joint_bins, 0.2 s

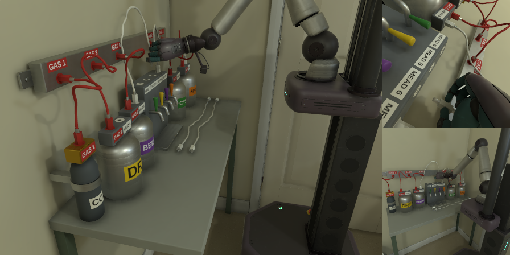R joints 21 33 30 114 -22 -39 -84, 658 85 304, 93 -25 -25, 26 97 -1, 4, tips 18 33 108, 19 58 109, 7 45 63, -10 43 56, -22 42 51. Torso joints 698. Base. Camera 250 1084 508, 22 -88 -41, -97 -24 0

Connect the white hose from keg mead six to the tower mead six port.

129 136 129 129 129 120 121 0 128 126 130 128 130 130 128 128 128 128 128 128 128 128 128 128 128 128 128
